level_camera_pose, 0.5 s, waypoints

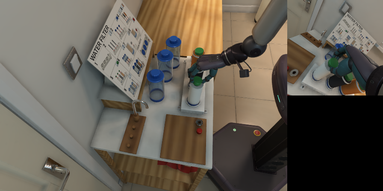R 166 669 528, -26 97 1, -96 -26 13, 31, tips 15 24 124, 24 70 125, 6 70 125, -10 43 56, -22 42 51. Base. Camera 868, -8 82 57, 100 9 0
R541667382474597501404474513031t500500500i500500500m500500500r500500500l500500500 B500500500

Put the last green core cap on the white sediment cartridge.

R541668382489599499402489513016t503519495i498489497m500491497
